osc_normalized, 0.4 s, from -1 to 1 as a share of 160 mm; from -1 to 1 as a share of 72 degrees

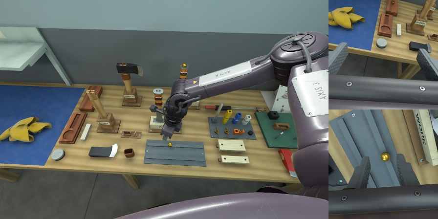R 462 -105 131, 9 14 -99, 84 -54 0, 41. L 265 542 304, 88 -24 -42, -22 -97 10, 110. Base. Head -13 52. Camera 127 -15 760, 60 -14 -79, -22 -97 0

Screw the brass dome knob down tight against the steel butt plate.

[-0.041, -0.069, -0.247, -0.071, 0.034, 0.220, 0.25, 0.000, 0.000, 0.000, 0.000, 0.000, 0.000, -1.00, 0.000, 0.000, 0.000, 0.000, 0.000]
